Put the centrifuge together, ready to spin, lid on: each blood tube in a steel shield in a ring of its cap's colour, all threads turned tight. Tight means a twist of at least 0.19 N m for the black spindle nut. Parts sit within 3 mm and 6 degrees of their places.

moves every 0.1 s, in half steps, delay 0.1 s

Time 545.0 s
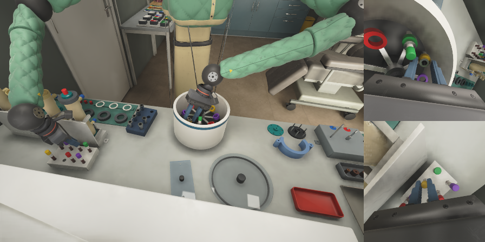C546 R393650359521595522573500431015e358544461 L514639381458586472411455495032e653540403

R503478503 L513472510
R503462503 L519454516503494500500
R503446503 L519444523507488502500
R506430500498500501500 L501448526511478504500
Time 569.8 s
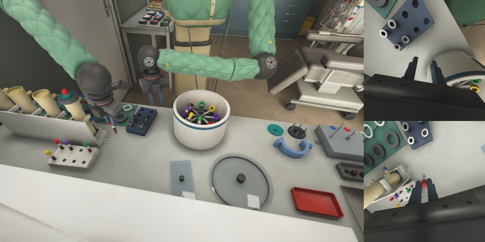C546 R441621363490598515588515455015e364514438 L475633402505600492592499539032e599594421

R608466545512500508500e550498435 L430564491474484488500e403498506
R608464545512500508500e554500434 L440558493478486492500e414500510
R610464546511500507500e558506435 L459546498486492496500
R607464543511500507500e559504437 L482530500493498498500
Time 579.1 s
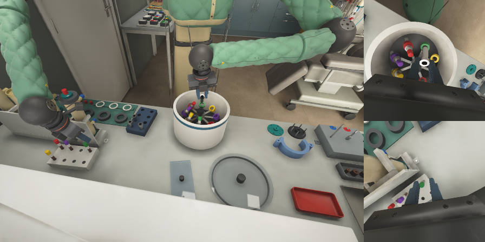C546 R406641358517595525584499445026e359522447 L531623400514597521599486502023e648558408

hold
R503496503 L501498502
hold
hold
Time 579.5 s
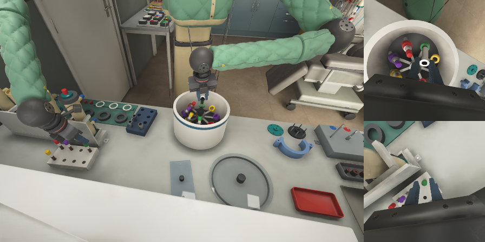C546 R404643358517595525583499445026e359523447 L531625400514597521599486502023e648558409

hold
L501500502
L500504500
R498500501 L501508504
R497506500 L502512509501502502500
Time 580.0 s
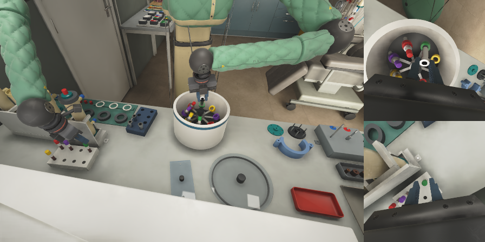C546 R404643358517595525583499445026e359523448 L531626400514597521599485502023e648559409

R498512501 L504522515502514509500
R501516502 L507532520503526516500
R503520503 L508540528503534519500
R503522503 L509542529503534519500
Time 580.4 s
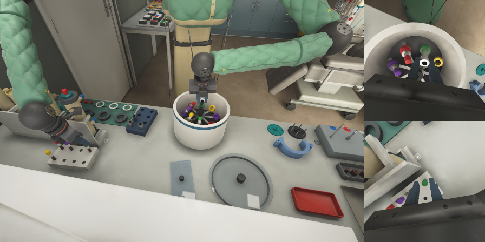C546 R403646358517595525583499445026e360524447 L532632403509597521599493489023e650561411

R501516502 L505532522503526516500
R501508502 L503520516503516510500
R501500502 L502508509
hold
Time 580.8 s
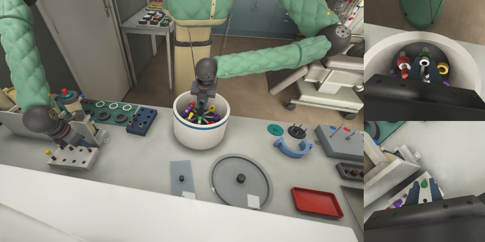C546 R403650358517595525583499445026e361526446 L532638407504597522596502473023e653564415

hold
R501496502500500500474 L503498503500502500510
L503498503498502501509
hold
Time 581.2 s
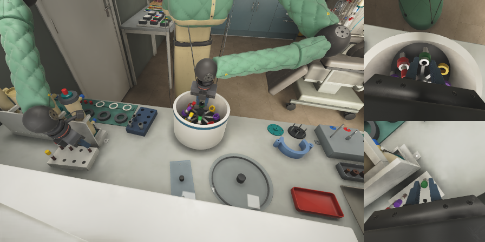C546 R403650357517595525583499445015e361526445 L532639407504597522596502472033e654565415

hold
R503488503 L502492499e491492489
R503476503e505494491 L499482493
R501456502e500484494 L497462481
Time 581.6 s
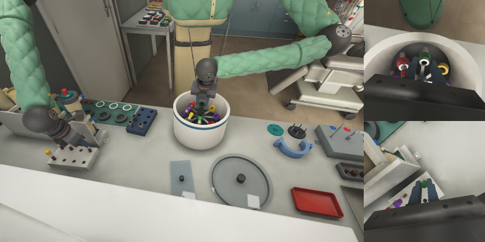C546 R403649358517595525583499445015e361526446 L532638407504598522596503472032e654564415

R503434503 L494440471
R518428503503500500500 L501432467
R542438506504500499500 L518438477497500500500
R574452511507502499500 L543446490493500501500
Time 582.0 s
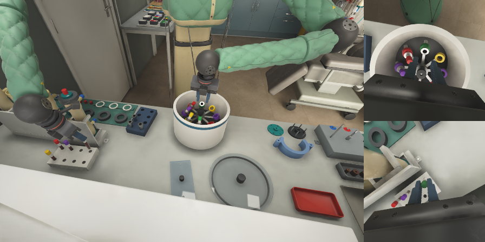C546 R407636358517595526583500445015e359520448 L533626401504598521596502472032e655557411

R599458519509504498500 L572448502488500502500
R611460524512504498500e523500462 L593450511487500503500
R612458531512504498500e526500457 L604452518486500502500
R609458534513506497500e525500461 L603456520486500502500
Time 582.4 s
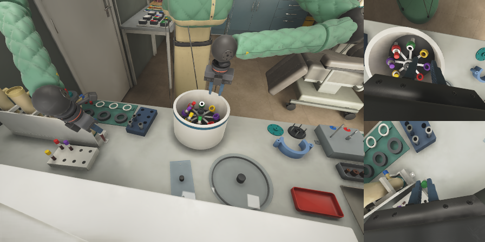C546 R425629361519593531582503443015e360520445 L547617401502599513596502472032e667551416

R606458536513506497500e526502460 L602454519484500503500
R603456536513506497500 L596456518486500502500e587454560
R606454536513504497500 L589458516487500500500e579456559
R609454536515506496500 L574466514e562462549
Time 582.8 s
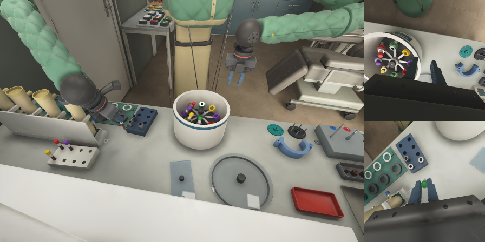C546 R450619369522589539579507440015e364518438 L570607405501600502596500472032e692540432

R608456535516506497500 L552478509497500500500
R609456534516506497500 L528486505
R611456535514504498500 L511494504
R611460535513504497500
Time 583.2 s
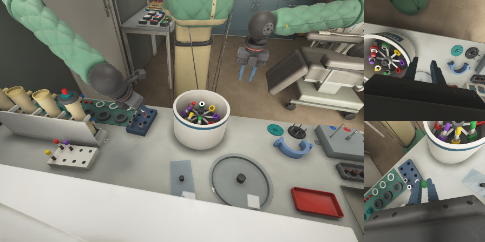C546 R469612375525585547577512438015e369518432 L577604406501600500596500472032e698536437

R611462532513506497500e550510445
R614468533514506498500e558508438
R612472531514506498500e562510437
R615484534514504498500
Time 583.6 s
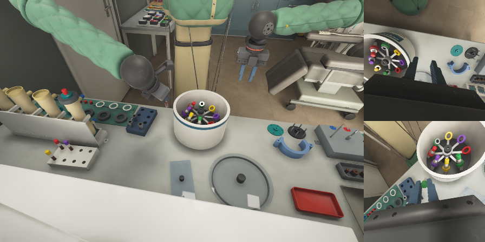C546 R495605382528579555575518436015e380520419 L577604406501600500596499472032e698536437

R616494536513504497500
R610510538512504498500
R606526542512504498500e574538448
R594542544510504499500
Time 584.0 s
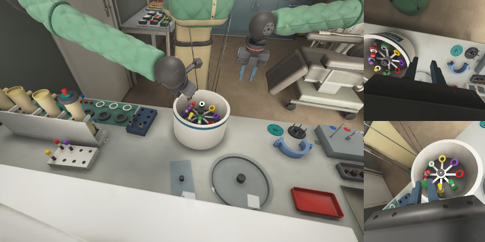C546 R515606388530574560574522436015e390525411 L577604406501600500596499472032e698536437

R580552545510504499500
R555546537
R532536528
R516522516502502499500
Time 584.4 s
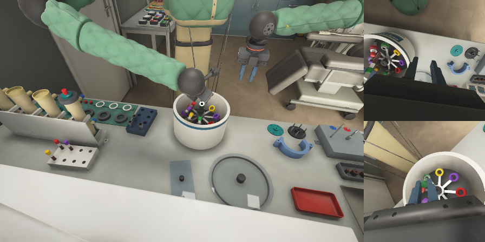C546 R530616396531571564573526436015e402533405 L577604406501600500596500472032e698536437

hold
R500500503500500500500
hold
hold
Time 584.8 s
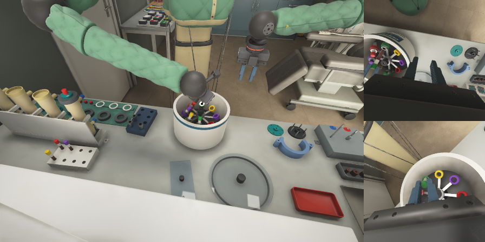C546 R532618397531570564572526436015e403535404 L577604406501600500596500472032e698536437

hold
hold
R494496502 L497498503
hold
R496498501
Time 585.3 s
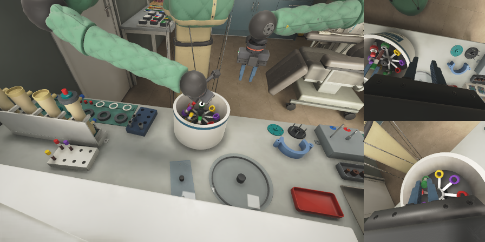C546 R531618397531570564572526436015e403535404 L577604406501600500596500472032e698536437

hold
hold
R496502501495498504500
R494508500492498506500
R497514505
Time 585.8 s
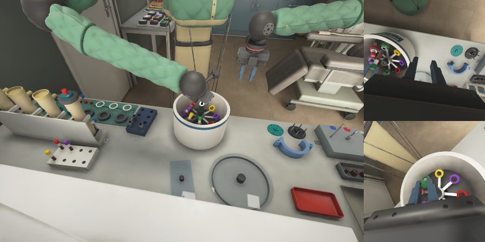C546 R531618397530571564572526436015e403535404 L577604406501600500596500472032e698536437

R502520514
R504532523
R505540527e516524497
R503550531e517528499
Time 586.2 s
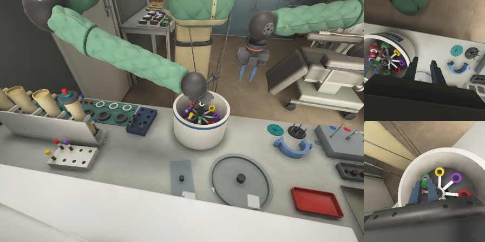C546 R531623399529573562572526436015e404536404 L577604406501600500596500472032e698536437

R504558536e518534500
R506556535e518534500
R504548530
R502536524
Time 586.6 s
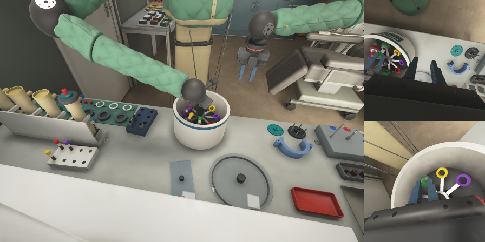C546 R532632404529572562572526436015e406541405 L577604406501600500596500472032e697536437

R501526520
R501522517
R501520517
R499510511
R498500507498498501511
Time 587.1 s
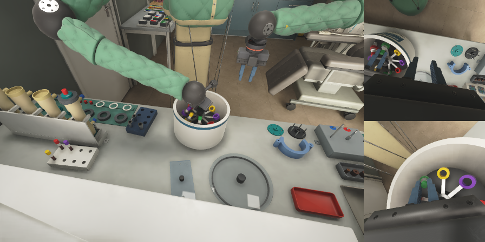C546 R532634405529572562572526436015e406542405 L577604406501600500596499472032e697536437

R498498504
hold
hold
R498496501 L497496503
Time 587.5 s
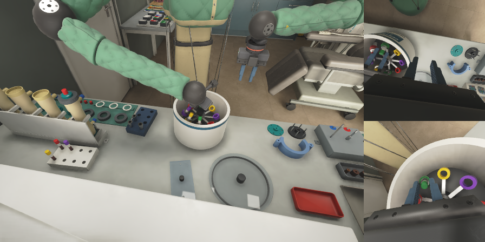C546 R532634405528573563573526437026e406542405 L577604406501600500596500472032e698536437

R496486495 L488500502
R495474488 L479504500
R486458478498502501500 L462508498500502500500
R476448471497502503500 L444508495500506500500
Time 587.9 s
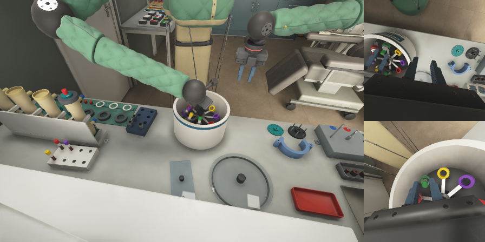C546 R532632404528573562573526436026e406541405 L575604406501600500596500472032e696537435

R446444464494502502500 L425510492500508500500
R418454467493502504500e450454521 L414512491500508500500
R396466467491504508500 L407514492498508501500
R391476466489504509500 L406514490498510501500e414522439
